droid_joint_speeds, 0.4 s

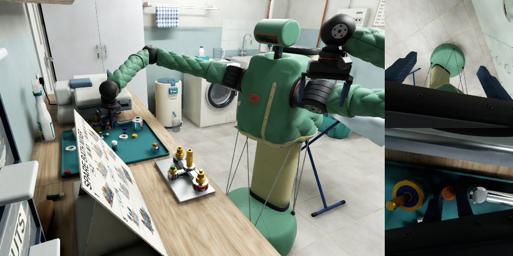R joints 115 61 -122 103 -94 86 -55, 762 -491 880, 2 -27 -96, -100 -7 0, 23. L joints 131 78 -90 136 -54 110 -85, 416 360 1157, -1 0 -100, 50 -86 0, 110. Torso joints 528. Base. Camera 1226 622 1384, -63 -66 -41, -73 68 2

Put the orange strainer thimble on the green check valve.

[0.08, -0.03, 0.05, 0.02, 0.06, 0.09, -0.05, 1.00, 0.00, 0.00, 0.00, 0.00, 0.00, 0.00, 0.00, 0.00, 0.000, 0.000, 0.000, 0.000]
